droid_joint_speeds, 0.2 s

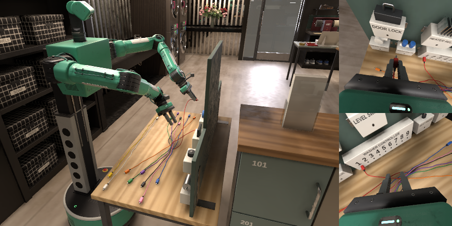R joints 87 1 -119 91 -132 85 -51, 611 28 973, 62 -29 -73, -43 -90 -1, 28. L joints 97 52 -123 104 40 -45 82, 687 314 1024, 65 1 -76, 1 -100 0, 13. Torso joints 780. Base. Camera 955 -1148 1649, -27 85 -45, 96 29 -1

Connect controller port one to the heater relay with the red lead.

[-0.01, 0.24, 0.09, 0.26, 0.20, 0.41, 0.52, 0.75, 0.16, -0.20, -0.11, -0.01, 0.11, -0.06, 0.12, 1.00, -0.049, 0.000, 0.000, 0.00]
